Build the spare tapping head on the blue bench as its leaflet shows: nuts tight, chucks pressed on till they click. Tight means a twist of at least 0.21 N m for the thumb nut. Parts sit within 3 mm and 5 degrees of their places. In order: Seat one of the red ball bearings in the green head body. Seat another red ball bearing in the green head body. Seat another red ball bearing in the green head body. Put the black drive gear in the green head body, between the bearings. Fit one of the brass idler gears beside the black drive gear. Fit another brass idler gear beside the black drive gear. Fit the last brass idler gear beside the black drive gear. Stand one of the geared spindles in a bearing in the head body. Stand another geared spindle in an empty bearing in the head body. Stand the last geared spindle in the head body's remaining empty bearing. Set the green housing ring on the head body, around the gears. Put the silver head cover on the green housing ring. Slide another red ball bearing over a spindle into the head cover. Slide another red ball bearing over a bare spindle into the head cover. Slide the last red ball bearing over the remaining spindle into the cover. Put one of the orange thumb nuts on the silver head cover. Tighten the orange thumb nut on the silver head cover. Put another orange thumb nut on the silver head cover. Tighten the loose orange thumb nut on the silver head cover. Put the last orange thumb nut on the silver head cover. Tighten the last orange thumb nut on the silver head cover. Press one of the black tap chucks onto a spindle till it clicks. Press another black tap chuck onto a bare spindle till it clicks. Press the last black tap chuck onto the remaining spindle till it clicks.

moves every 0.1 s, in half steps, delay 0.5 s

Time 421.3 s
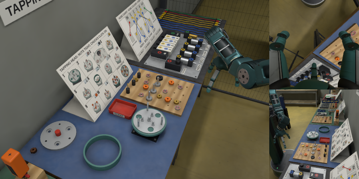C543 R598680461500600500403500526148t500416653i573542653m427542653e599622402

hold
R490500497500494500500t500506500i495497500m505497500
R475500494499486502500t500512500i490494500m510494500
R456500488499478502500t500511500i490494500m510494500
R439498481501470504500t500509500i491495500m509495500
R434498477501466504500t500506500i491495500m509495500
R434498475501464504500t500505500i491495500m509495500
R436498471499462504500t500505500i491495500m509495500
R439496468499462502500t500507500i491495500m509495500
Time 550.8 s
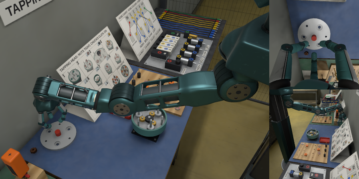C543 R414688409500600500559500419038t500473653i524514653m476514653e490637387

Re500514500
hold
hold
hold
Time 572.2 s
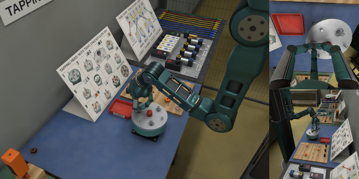C543 R504685423497600500559501420011t500486651i512507651m488507650e570647378

R492500504495498484500
R490500499504500482500
R494500494514500490500
R499500491519500500500
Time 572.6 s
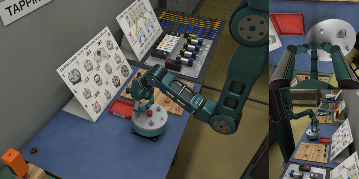C543 R504687424493600499559503420011t500486651i512507651m488507650e573647377

R505500491516500509500
R508500494505500516500
R508502501494500513500
R506502506487500507500
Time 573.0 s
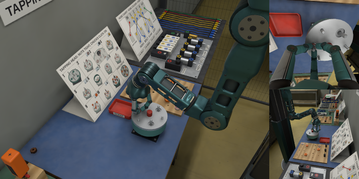C543 R503687424505600497559494420011t500486651i512507651m488507650e567647380

R501502504490500499500
R497504501496500492500
R496504499500500494500
R498502499
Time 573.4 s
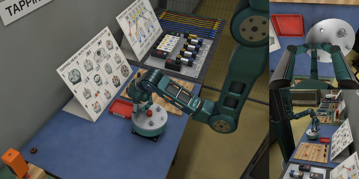C543 R504687423498600505559506420011t500486651i512507651m488507650e572647377

hold
hold
Rt500507496i490494494m510494494
Rt500500499i497499498m502499498
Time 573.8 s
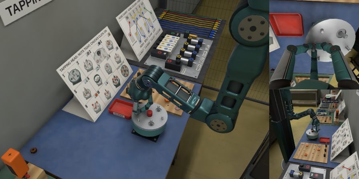C543 R504688423499600500560500420011t500486651i512507651m488507650e571647378

Rt500493501i507504501m493504501
Rt500490502i510506502m490506502
Rt500489502i510506502
Rt500491502
Rt500496501
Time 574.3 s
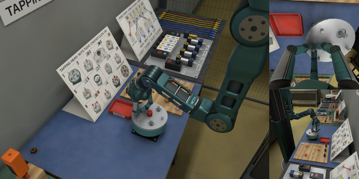C543 R504688423500600500559500420011t500486651i512507651m488507650e570647378

hold
hold
hold
R499476502501502498500
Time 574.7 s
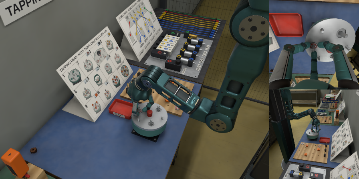C543 R504688423500600500559500420029t500477652i519511652m480511652e571647378

R501450503501504498500
R501434509500506500500
R502438521498506499500t500501499
R503472549498506499500
R504512573500508500500
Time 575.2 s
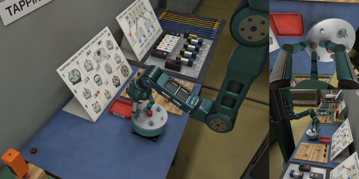C543 R504688423500600500559500419034t500474653i522513652m479512652e571647378

R508538588500508500500
R510548595500508500500
R509552599502508501500
R507554597502508501500
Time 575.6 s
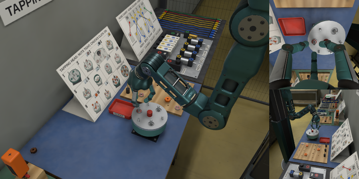C543 R504675427500600500556500417034t500474652i522513652m479512652e566647381

R508556595502506501500
R507556590502506501500
R506556567502506501500
R504554539502506501500
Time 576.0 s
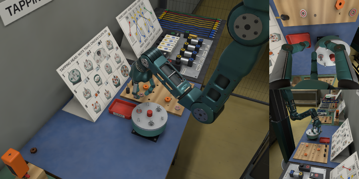C543 R506683446500600499551499414034t500474652i522513652m479512652e561647387

R502534515
hold
hold
hold
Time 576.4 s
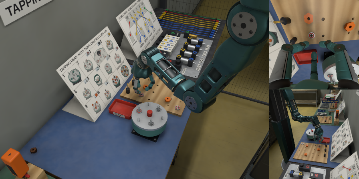C543 R507695466500600499546499411034t500474652i522513652m479512652e556644397

R500510500
R500520500
R500526500
R499526497
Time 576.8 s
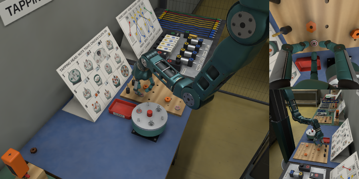C543 R508701469500600499545500411034t500474652i522513652m479512652e555643400

R498518499
R500512500
hold
hold
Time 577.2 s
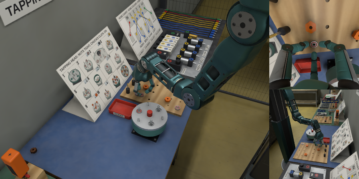C543 R508703469500600500545500411034t500474652i522513652m479512652e555643400

R500500500t500502500i498499500m502499500
Rt500504500i496498500m504498500
hold
Rt500504500i496498500m504498500
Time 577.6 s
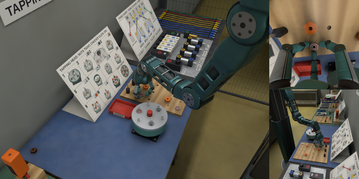C543 R508707469500600500545500411034t500474652i522513652m479512652e555643400

Rt500504500i496498500m504498500
Rt500504500i496498500m504498500
Rt500499500i496498500m501500500
Rt500503498i495497497m506497497
Rt500509496i489494494m512493494
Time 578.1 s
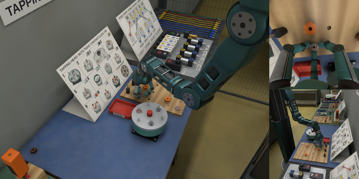C543 R508707469500600500545500411028t500478652i519511652m481511652e555643400

Rm512493494
Rt500505498i494496497m507496496
Rt500501500m504498498
Ri495497498m505497498
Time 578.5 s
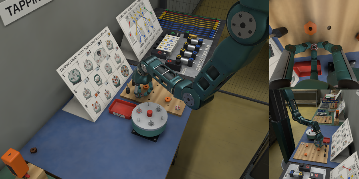C543 R508707469500600500545500411022t500480652i517510653m483510653e555643400

Rt500501500i494497497m506497497
Rt500502500i493496497m507496497
R500502500t500503499i492495496m508495496
R500482500t500504498i491495495m509495495
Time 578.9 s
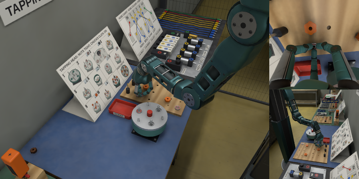C543 R508707469499600500545500411012t500486650i513507650m488507651e555643400

R497456495501498498500i490494494m510494494
R485438474500492500500t500506497i490494494m511494494
R475434448500488500500t500507497i488493494m512493493
R463448425500484500500i488493493
R455466410500482500500
R450476405498480499500t500507496
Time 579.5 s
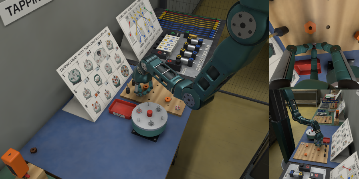C543 R508704469500600500545500411011t500486650i512507651m488507651e555643400

R450476407498480499500
R450476407498482499500
R450476407498482499500
R450476405498480499500
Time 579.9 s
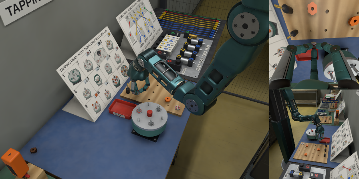C543 R502692456500600501553501415011t500486650i512507651m488507651e556645395

R452476405498480499500
R450474405499482502500
R450474407499482502500
R452474407498480499500
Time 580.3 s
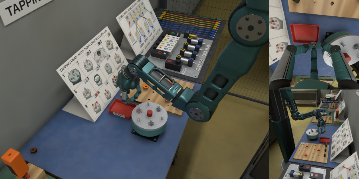C543 R491686436500600501565500424011t500486650i512507651m488507651e556646388

R450474407498480499500
R450476405498480499500
R452476407498482499500
R460480422498482499500
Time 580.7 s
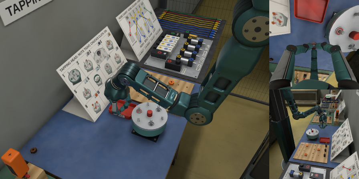C543 R480681415500600501575501434011t500486650i512507651m488507651e554646384

R470484442497482501500
R484490470499488502500
hold
R502500501
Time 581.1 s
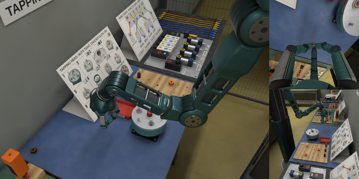C543 R470676395500600501584500446011t500486650i512507651m488507651e546644381

R502500501498500499500
hold
hold
hold
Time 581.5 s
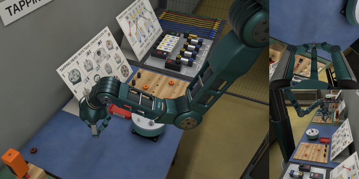C543 R464673384500600501589500455011t500486650i512507651m488507651e540642378

B496500493
B488500480
R502500501 B479501462
B472502444
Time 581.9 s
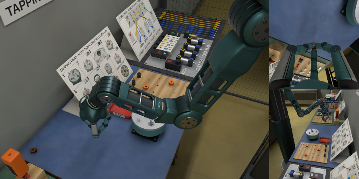C543 R465673384500600500589500455011t500486650i512507651m488507651e540642378

R507496498 B465503431
B460503424
R502498501 B457504420
B457505417
